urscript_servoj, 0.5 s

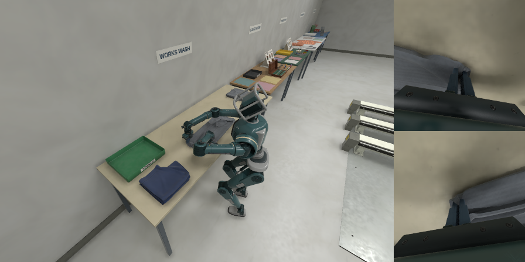R joints 85 1 -93 54 -95 83 -106, 564 7 26, 5 -2 -100, -34 -94 0, 3. L joints 99 28 -113 123 -109 67 79, 382 60 28, 24 -9 -97, 35 94 0, 8. Torso joints 320. Base. Camera 92 1102 1110, 26 -74 -62, -95 -31 -2
servoj([1.4806, 0.0226, -1.6309, 0.9466, -1.6593, 1.4551, -1.8559]) # right
rq_move(247) # right
servoj([1.7290, 0.4941, -1.9690, 2.1463, -1.8993, 1.1673, 1.3804]) # left
rq_move(237) # left
set_torso([0.320])
set_base([0.000, 0.000, 0.0000])

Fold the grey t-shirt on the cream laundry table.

servoj([1.5876, 0.1620, -1.5822, 1.1176, -1.6016, 1.5650, -1.8340]) # right
rq_move(255) # right
servoj([1.8479, 0.4043, -1.8344, 2.1525, -1.6930, 1.2684, 1.4237]) # left
rq_move(248) # left
set_torso([0.321])
set_base([0.000, 0.000, -0.0005])
